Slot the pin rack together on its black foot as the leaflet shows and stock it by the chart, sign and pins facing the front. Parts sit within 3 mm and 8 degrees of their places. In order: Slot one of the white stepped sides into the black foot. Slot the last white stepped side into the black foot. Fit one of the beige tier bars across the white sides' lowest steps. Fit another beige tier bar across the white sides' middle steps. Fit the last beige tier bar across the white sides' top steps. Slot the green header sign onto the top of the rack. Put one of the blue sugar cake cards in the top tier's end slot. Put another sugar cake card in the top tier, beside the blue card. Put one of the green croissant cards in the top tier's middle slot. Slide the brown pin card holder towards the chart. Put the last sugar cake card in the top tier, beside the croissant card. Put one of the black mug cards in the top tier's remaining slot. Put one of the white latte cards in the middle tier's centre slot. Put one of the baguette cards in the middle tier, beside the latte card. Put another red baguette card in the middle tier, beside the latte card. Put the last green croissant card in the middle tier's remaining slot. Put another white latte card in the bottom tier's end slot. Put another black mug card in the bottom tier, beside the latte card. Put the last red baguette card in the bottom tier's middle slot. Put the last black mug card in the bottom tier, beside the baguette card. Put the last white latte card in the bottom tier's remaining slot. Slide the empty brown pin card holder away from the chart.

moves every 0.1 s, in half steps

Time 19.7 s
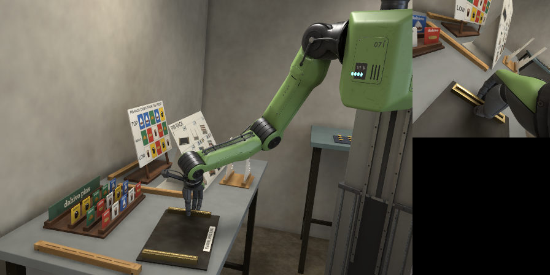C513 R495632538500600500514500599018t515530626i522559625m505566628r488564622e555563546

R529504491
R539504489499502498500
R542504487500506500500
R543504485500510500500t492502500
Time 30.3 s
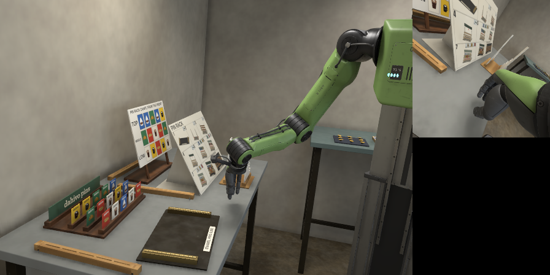C513 R534623562500600503506497600024t516528625i521566626m504566625r488567622e591562577

B429499513
B429499513
B430499513
B431499513
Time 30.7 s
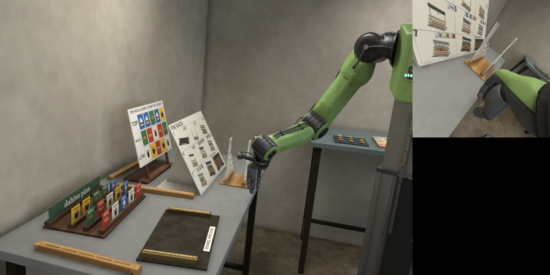C513 R555623578500600503502497600024t516528625i521566626m504566625r488567622e612562596

B434499512
B438499511
B442499510
B446500510
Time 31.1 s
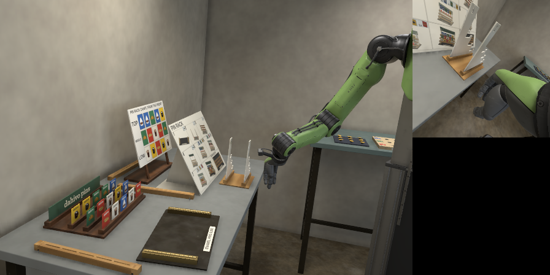C513 R573623593500600503498497600024t516528625i521566626m504566625r488567622e630562613

R500500498 B452500508
B458500508
B466500508
B473500506
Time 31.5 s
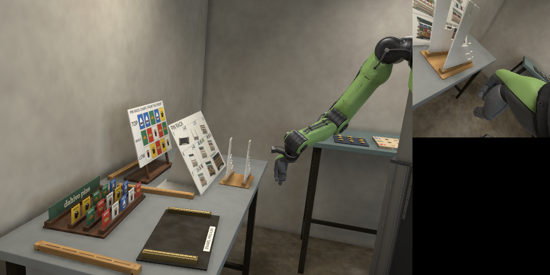C513 R586623604500600503496497600024t516528625i521566626m504566625r488567622e641562625

B481500504
B489500502
hold
hold
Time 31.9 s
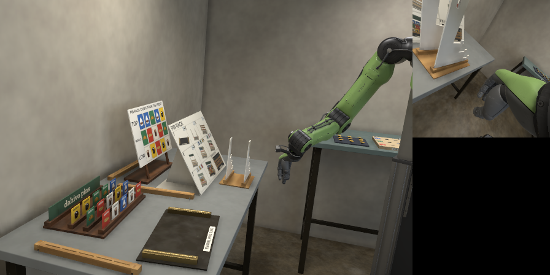C513 R589623607500600503495497600024t516528625i521566626m504566625r488567622e645562628

R489496506499492506500
R479490517497484513500
R472484524493476518500
R471482527494472520500
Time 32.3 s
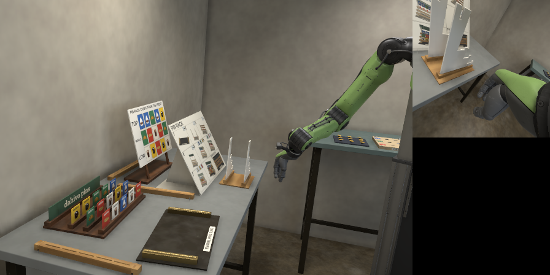C513 R585621610492600500485499599024t516528625i521566626m504566625r488567622e645560635

R470480525494470520500
R472478522496470519500
R472478524496470519500
R474478524495470517500
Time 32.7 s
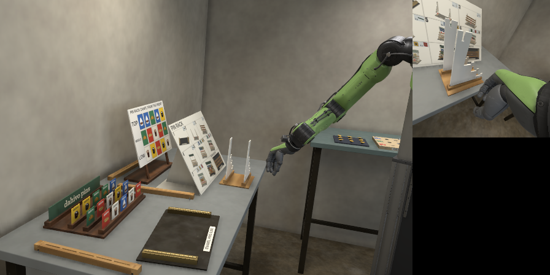C513 R578617615478597493463499593024t516528625i521566626m504566625r488567622e646553649

R474476524497468517500
R474476524497468515500
R476476523499468513500
R476474523500466510500
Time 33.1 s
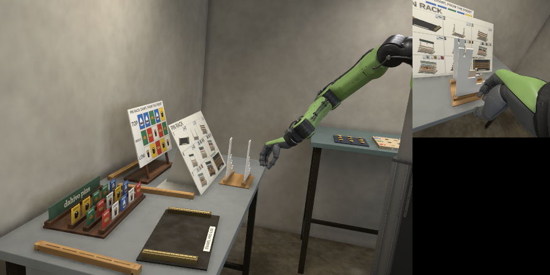C513 R572611620470594485442495581024t516528625i521566626m504566625r488567622e643541662

R474472524502464508500
R474472524503466505500
R474472524505466503500
R474472522508466500500
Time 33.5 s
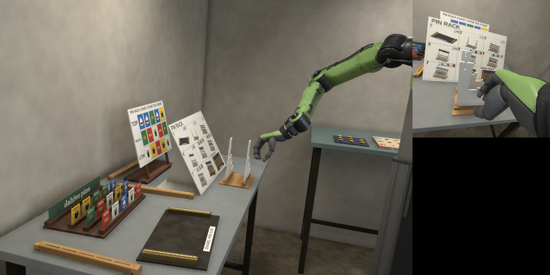C513 R566605625471593479423490563024t516528625i521566626m504566625r488567622e634521670

R472474520512468498500
R469478519515468495500
R467484517517470494500
R466490513517472492500
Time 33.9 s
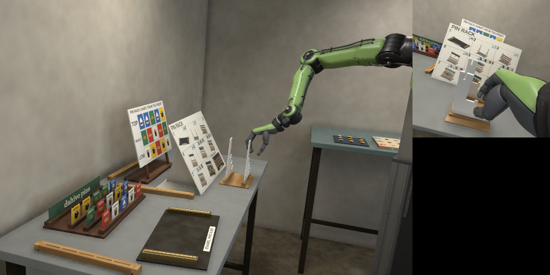C513 R560601629478596482410487541024t516528625i521566626m504566625r488567622e621502666

R476502511507480492500
R489514506495488495500
R498512502493496497500
hold
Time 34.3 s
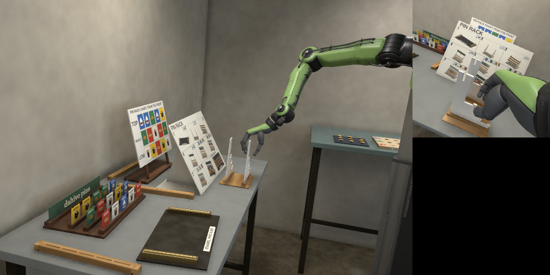C513 R557602631484597481406491532024t516528625i521566626m504566625r488567622e620501665

R500500498500500500500
hold
hold
R499502504503502504500
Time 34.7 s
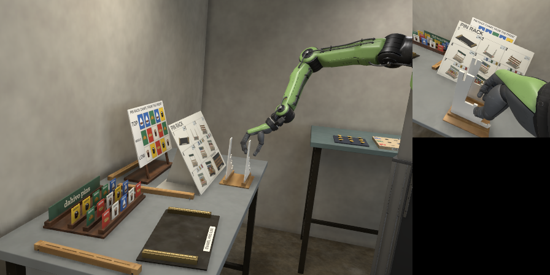C513 R556603630484597481406491531024t516528624i521566626m504566625r488567622e620501665

R495508507503502505500
R491520506499502506500
R488532502495500505500
R490544490493498504500
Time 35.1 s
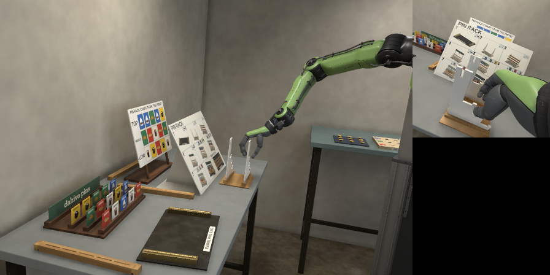C513 R555607632481596481406488533024t516528624i521566626m504566625r488567622e628514669

R492550479490498502500
R496546472492498502500
R498536472494496501500
R498520482496498501500
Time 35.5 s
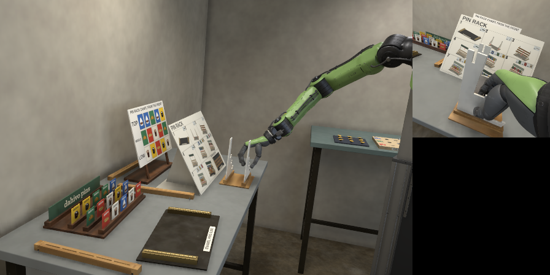C513 R554616627480595475406489531024t516528625i521566626m504566625r488567622e637531665

hold
hold
hold
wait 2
R502498500
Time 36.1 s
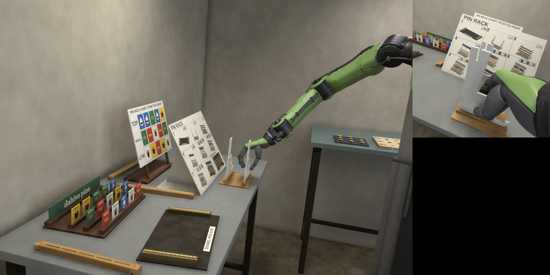C513 R554617626480595474406489531024t516528625i521566626m504566625r488567622e637532665

hold
hold
hold
Rt500513499i500492500m500492501r500491500
hold
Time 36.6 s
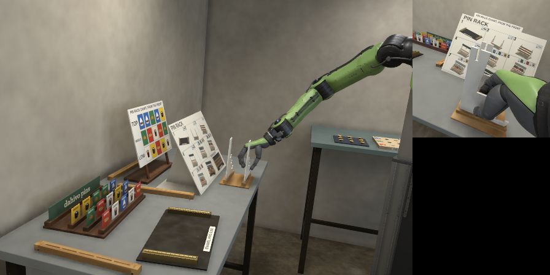C513 R554617626480595474406489531019t515531624i521565626m504565626r487564622e637532665

Ri500492500m500491500
Rt500504500i500494499m500495499
hold
Rt500503500i500496500m500498499
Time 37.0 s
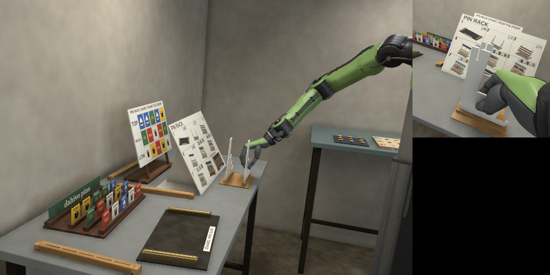C513 R554617626480595474406489531002t515540624i521556626m504557626r488558622e637532665

Rt500504499i499495499m500497498
R500500500t500505498i499493498m500496498
Rt500506498i499493498m500496498
Rt500508497i500493497
Rt500509497i500495498
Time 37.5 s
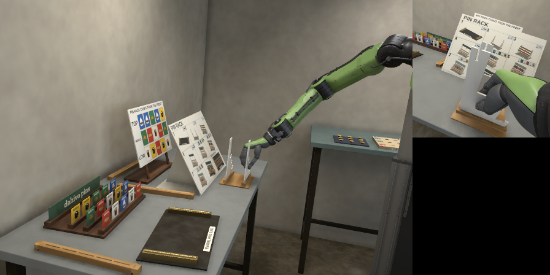C513 R554617626480595474406489531000t515540624i521554626m504555625r488558622e637532665

hold
R500498500
R500488500
R500476500
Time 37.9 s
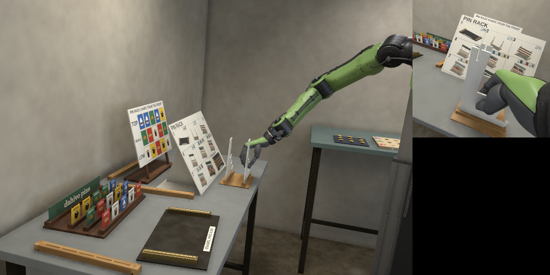C513 R554615626480594474406489531000t515540624i521555626m504555625r488558622e637531665

R500470500
R502468500500502500500
R504472501498512500500
R504478501496522501500
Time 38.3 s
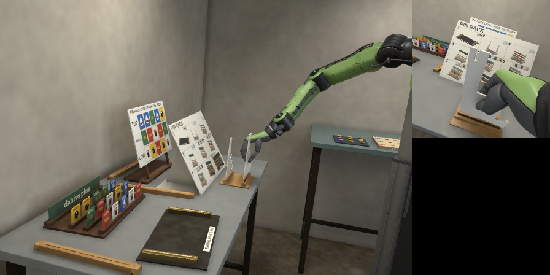C513 R554609626478594474408489537000t515540624i521555626m504555625r488558622e633523668

R507488503496530503500
R509498504496532503500
R509504504496534503500
R509504504496536503500
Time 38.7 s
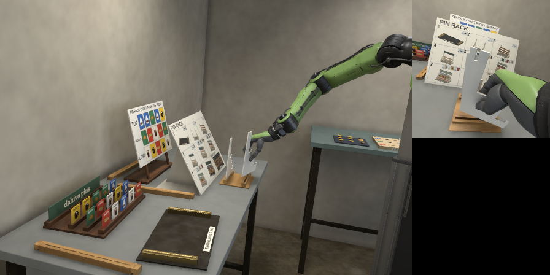C513 R555609627470593478420488559000t515540624i521555626m504555625r488558622e634526667

R507504505498536502500
R507504503498534502500
R507504503498534500500
R509502502498534500500
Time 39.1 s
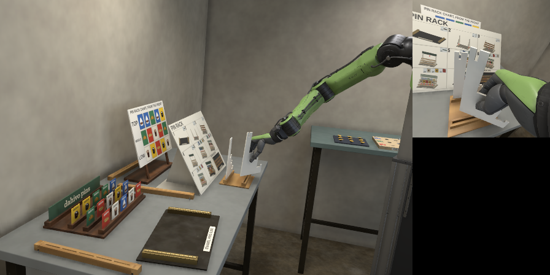C513 R557610629464592485439488578000t515540624i521555626m504555625r488558622e637535663

R509502502498534500500
R509500502500534500500
R509500502500536500500
R508502500500536498500
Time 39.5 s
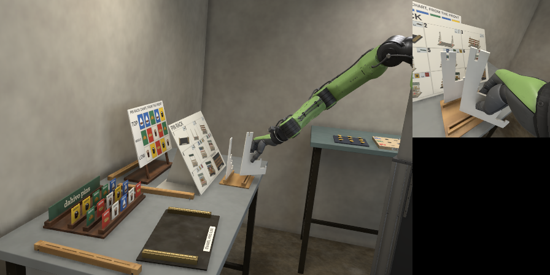C513 R559610629462592495461489592000t515540624i521555626m504555625r488558622e638542657

R508502500500534498500
R509500502500534498500
R509498502500536500500
R510500500500536498500
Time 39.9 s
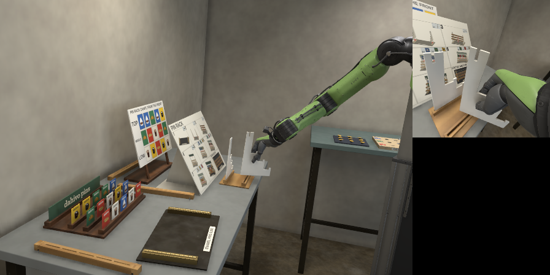C513 R560610630462593505487490599000t515540624i521555626m504555625r488558622e637548649

R511500502502534498500
R511498502502534498500
R512496500502534498500
R512498498502534498500
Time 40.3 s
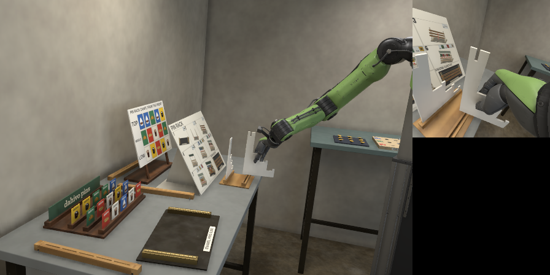C513 R563610630467593515512489599000t515540624i521555626m504555625r488558622e634551641

R510498500502530500500
R510498498502524500500
R506498499502514500500
hold
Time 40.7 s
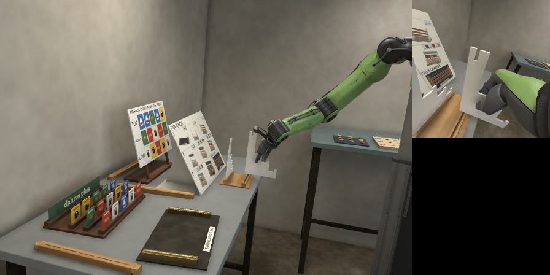C513 R565610630470593521527487596000t515540624i521555626m504555625r488558622e632552635

hold
hold
B501500500
B508500501
B518500502
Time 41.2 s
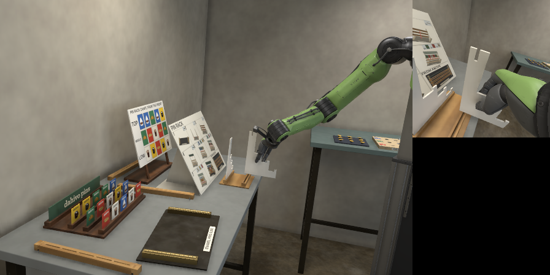C513 R564610630469593520526488596000t515540624i521555626m504555625r488558622e631552634

B529500503
B538500503
B546500504
B553500505
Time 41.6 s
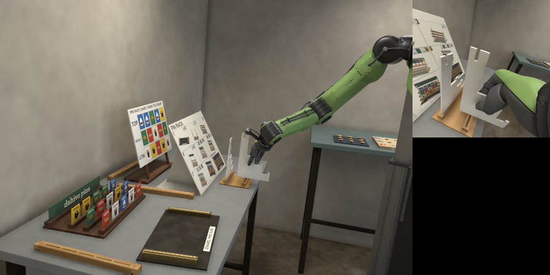C513 R553610616469593520525487596000t515540624i521555626m504555625r488558622e621552621

B559500506
B563500506
B566500507
B568501507
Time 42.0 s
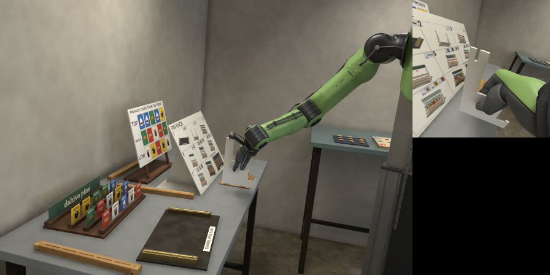C513 R535610593469593520524487596000t515540624i521555626m504555625r488558622e603552599

B569501507
B568500505
R502498500 B565500504
B560500506
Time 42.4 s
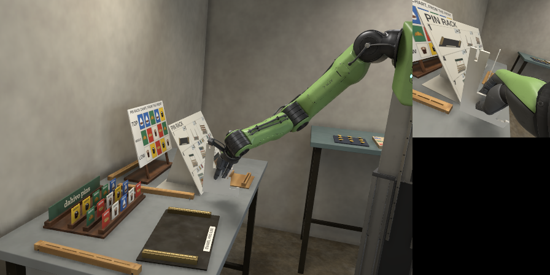C513 R516610567469593519522487597000t515540624i521555626m504555625r488558622e583552575

B555500506
B549500505
B541500505
B532500504
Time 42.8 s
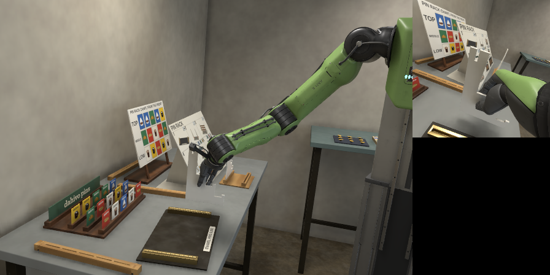C513 R502610547469593519521487597000t515540624i521555626m504555625r488558622e569552556

B523500502
B513500501
hold
hold
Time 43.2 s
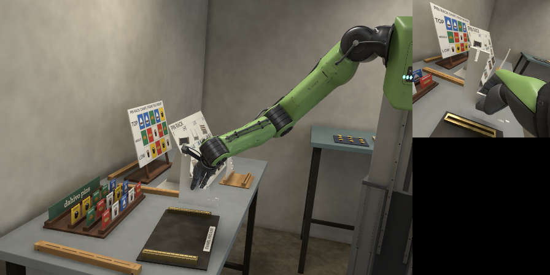C513 R498610541468593519520487597000t515540624i521555626m504555625r488558622e565552550

R481496493496498499500 B500500500
R461498481493496495500
R461506479493496495500
R476514487495498497500
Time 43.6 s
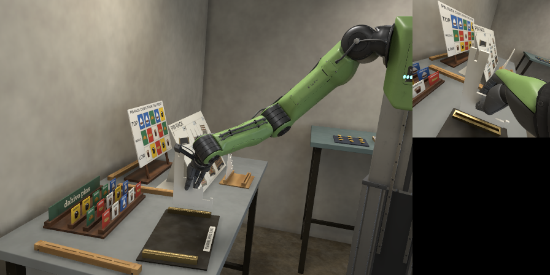C513 R492611538471594515518490598000t515540624i521555626m504555625r488558622e562551546

R491508495
R500502500498500500500
R502500500
hold
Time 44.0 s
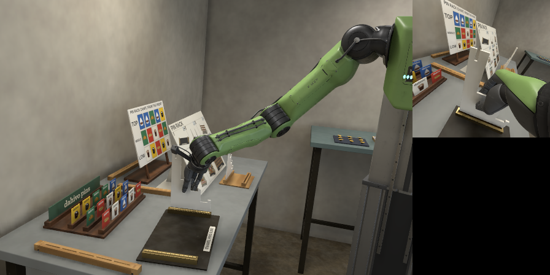C513 R491612538471595513518492598000t515540624i521555626m504555625r488558622e561551544

hold
hold
hold
hold
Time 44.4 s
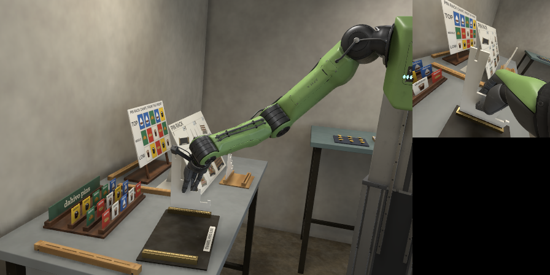C513 R491612538471595513518492598000t515540624i521555626m504555625r488558622e561551544

R500500498
hold
hold
hold
R502502502
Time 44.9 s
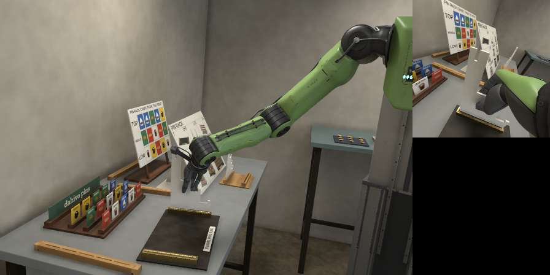C513 R491612538471595513518492598000t515540624i521555626m504555625r488558622e561551544

R502506502
R502508502
R500508500500500498500
R498506500
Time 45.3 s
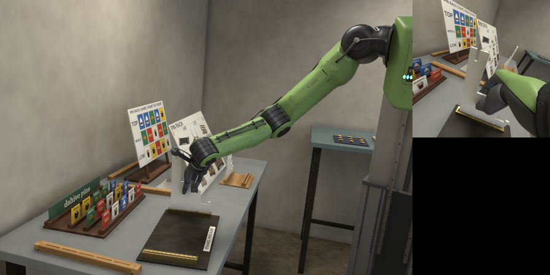C513 R491614538472595513518492598000t515540624i521555626m504555625r488558622e561552543

R494502501
hold
R498500500
R500504500500500500500
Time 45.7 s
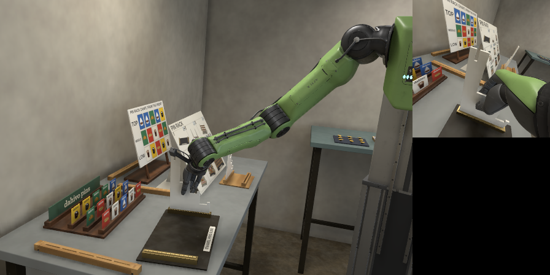C513 R490614538472595512517492598000t515540624i521555626m504555625r488558622e561551543

R500506500
R502508500498500500500
R502510500
R504510501
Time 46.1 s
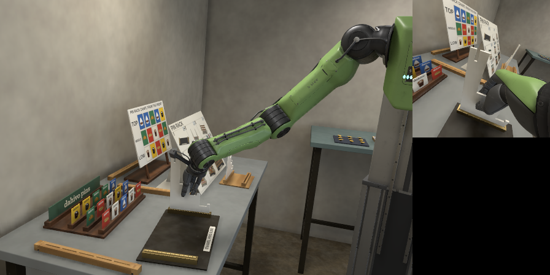C513 R490616538472595512517493598000t515540624i521555626m504555625r488558622e561552542

R504508499
hold
hold
hold
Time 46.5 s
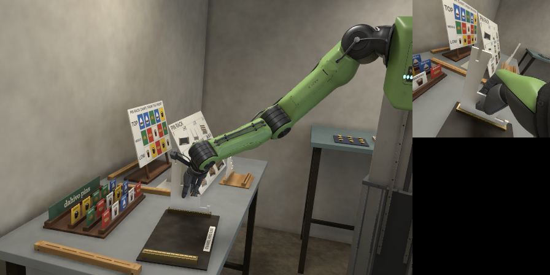C513 R491617538472595511518494598000t515540624i521555626m504555625r488558622e561552542

Rt500490501i500508501m500508500r500509500
Rt502484499i499508500m500508499
Rt503484499i499508500m501508499
Rt500489500i500508500m500507501
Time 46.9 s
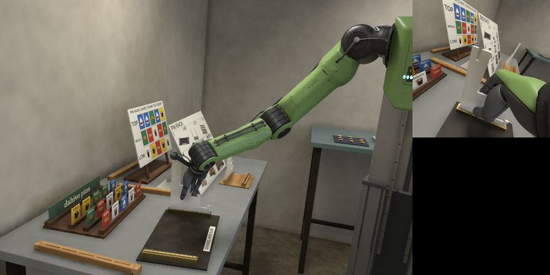C513 R491617538472595511517494598023t517525623i520563626m504564624r488566622e561552542

R500500500t498498501i501504500m500504501
Rt498503501m500501501
hold
Rt500503500
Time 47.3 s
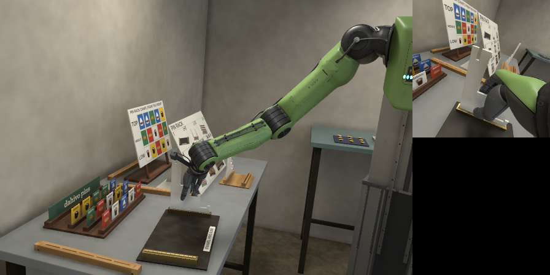C513 R491617538472595511517494598025t515526625i521566626m504566625r488566622e561552542

hold
hold
R507476495502500502500
R517450490506500503500
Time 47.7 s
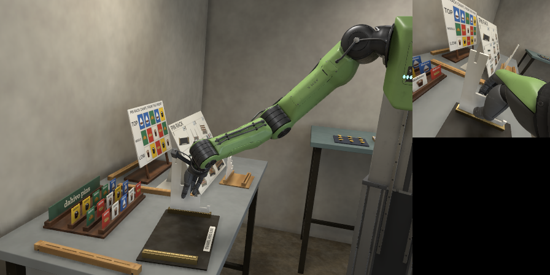C513 R492614537471595513517492598024t515527625i521566626m504566625r488566622e561552543

R524430486508500503500
R528424482509498505500
R526440466501488506500
R520458453493476507500
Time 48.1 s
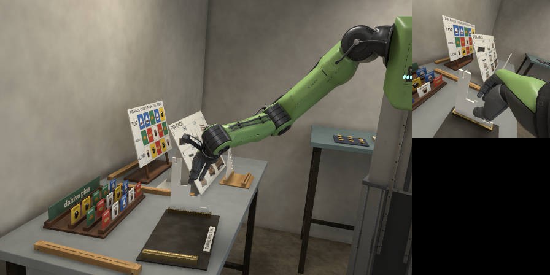C513 R497600532467593513511490599024t515527625i521566626m504566625r488567622e563551549

R498456458493468507500
R477444467499464506500
R472438476503464506500
R475440481505464507500
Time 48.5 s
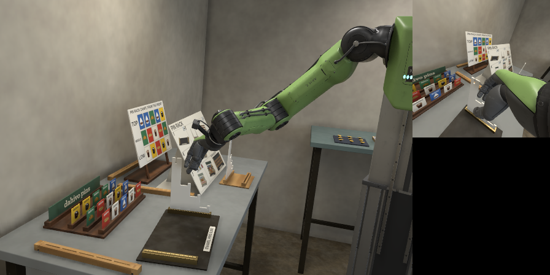C513 R493587525460592502485491599024t515527625i521566626m504566625r488567622e562548555

R479446483506464511500
R484454484504466512500
R480468487504466512500
R470482490505464509500
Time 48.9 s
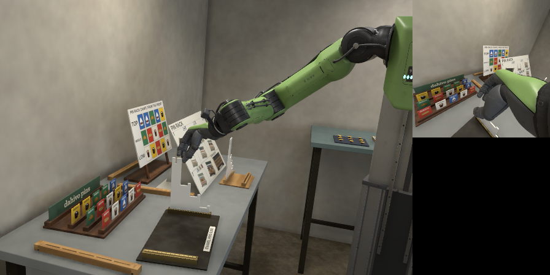C513 R488579521453588494461485591024t515527625i521566626m504566625r488567622e560541563

R466492491507464505500
R466494489509464505500
R466496489510464503500
R468498490510464503500
